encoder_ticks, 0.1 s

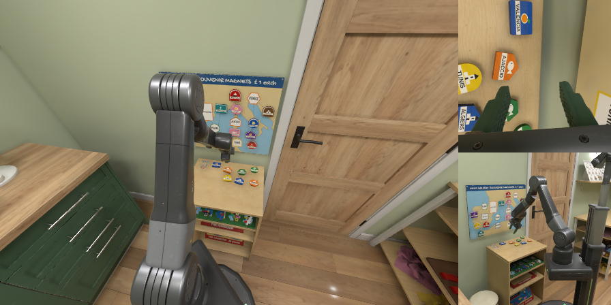R joints 47 44 88 3 17 -96, 430 -490 138, 36 -36 -86, 63 -59 51, 56. Torso joints 451. Base. Head -40 40. Camera -104 -57 742, 59 -49 -64, -64 -77 0
2584,2554,3047,2080,2245,958,56,451,0,0,2048,1593,2501

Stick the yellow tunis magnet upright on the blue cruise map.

2588,2597,3015,2063,2343,976,56,451,0,0,2048,1593,2500
